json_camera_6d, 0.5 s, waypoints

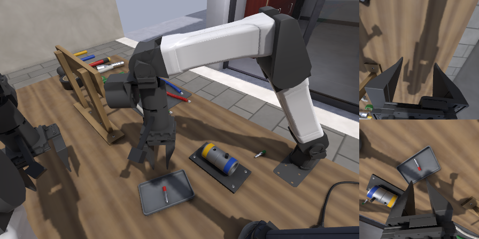R -48 111 442, 5 84 54, -100 4 4, 31. L -307 138 431, 6 74 67, -78 45 -43, 75. Camera 1285, -6 -74 -66
{"right": {"position": [-0.048, 0.111, 0.442], "rotation": [-0.012, 0.538, -0.843, -0.998, 0.039, 0.039], "gripper": 0.031}, "left": {"position": [-0.307, 0.138, 0.431], "rotation": [0.621, 0.495, -0.607, -0.781, 0.453, -0.429], "gripper": 0.075}}

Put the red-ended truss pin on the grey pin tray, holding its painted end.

{"done": true}
